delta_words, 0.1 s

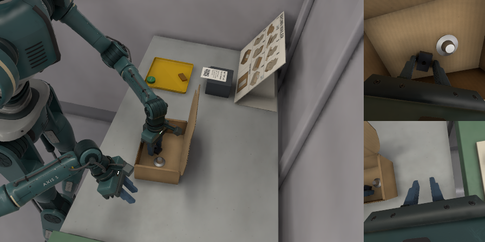R -76 888 530, 53 85 -5, -11 1 -99, 26. L -19 1000 802, 1 100 -1, -53 0 -85, 41. Base. Camera 1016, 6 72 69, 100 -8 0

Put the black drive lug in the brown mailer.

R right 0 tipaway 0 L up 2 away 2 tipaway 0 open 1 B500500500
